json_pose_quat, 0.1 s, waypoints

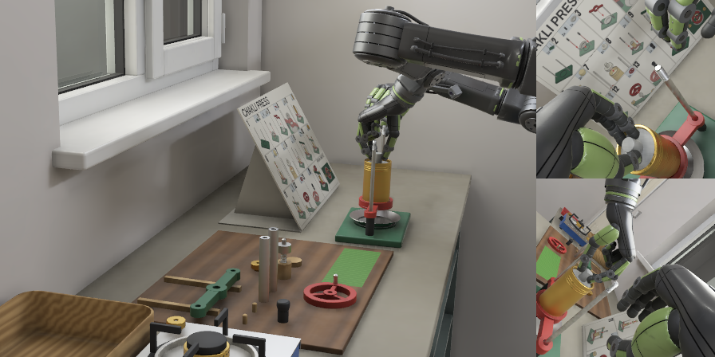R 549 -80 207, 11 58 -81, -15 81 57, 30, tips 15 25 124, 21 69 126, 4 69 125, -12 70 122, -28 72 109. L 489 52 176, 0 -1 -100, -100 -4 0, 11, tips 16 -33 124, 24 -58 125, 6 -59 125, -10 -43 55, -22 -42 51. Base. Camera -394 1657 588, 57 -78 -25, -80 -60 2
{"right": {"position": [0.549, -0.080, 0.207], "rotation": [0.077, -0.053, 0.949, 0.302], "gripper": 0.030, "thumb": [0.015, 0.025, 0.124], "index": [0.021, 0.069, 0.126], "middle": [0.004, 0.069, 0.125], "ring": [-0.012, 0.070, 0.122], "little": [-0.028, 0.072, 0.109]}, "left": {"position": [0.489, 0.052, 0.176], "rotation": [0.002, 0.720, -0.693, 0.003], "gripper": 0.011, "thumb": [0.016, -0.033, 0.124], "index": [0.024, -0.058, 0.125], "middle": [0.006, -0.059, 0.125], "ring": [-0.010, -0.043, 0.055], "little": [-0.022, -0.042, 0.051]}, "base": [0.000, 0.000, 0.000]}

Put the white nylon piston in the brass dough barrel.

{"right": {"position": [0.549, -0.080, 0.206], "rotation": [0.076, -0.053, 0.948, 0.305], "middle": [0.004, 0.070, 0.125], "ring": [-0.012, 0.071, 0.122]}, "left": {"rotation": [0.004, 0.719, -0.695, 0.002], "gripper": 0.000, "thumb": [0.016, -0.039, 0.122], "index": [0.023, -0.054, 0.125], "middle": [0.006, -0.056, 0.124], "little": [-0.021, -0.041, 0.052]}, "base": [-0.001, 0.000, 0.000]}
